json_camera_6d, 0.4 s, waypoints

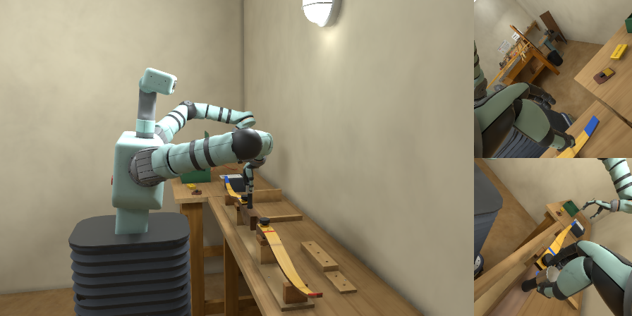R 45 108 1560, 1 98 18, -27 -17 95, 27, tips 13 19 105, 18 58 105, 3 59 106. L -48 -6 2039, 2 98 19, 98 -5 17, 58, tips 13 -4 105, 17 -74 105, 3 -75 106. Base. Camera 583, -1 -98 -18
{"right": {"position": [0.045, 0.108, 1.560], "rotation": [-0.963, 0.056, -0.265, -0.270, -0.169, 0.948], "gripper": 0.027, "thumb": [0.013, 0.019, 0.105], "index": [0.018, 0.058, 0.105], "middle": [0.003, 0.059, 0.106]}, "left": {"position": [-0.048, -0.006, 2.039], "rotation": [-0.172, -0.182, 0.968, 0.985, -0.051, 0.166], "gripper": 0.058, "thumb": [0.013, -0.004, 0.105], "index": [0.017, -0.074, 0.105], "middle": [0.003, -0.075, 0.106]}, "base": [0.000, 0.000, 0.000]}

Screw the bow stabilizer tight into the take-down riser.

{"right": {"position": [0.047, 0.109, 1.558], "rotation": [-0.488, 0.160, -0.858, -0.873, -0.077, 0.482], "gripper": 0.037, "thumb": [0.013, 0.014, 0.105], "index": [0.018, 0.063, 0.105], "middle": [0.003, 0.064, 0.106]}, "left": {"position": [-0.048, -0.006, 2.038], "rotation": [-0.172, -0.182, 0.968, 0.985, -0.050, 0.166], "gripper": 0.058, "thumb": [0.013, -0.004, 0.105], "index": [0.017, -0.074, 0.105], "middle": [0.003, -0.075, 0.106]}, "base": [0.000, 0.000, 0.000]}
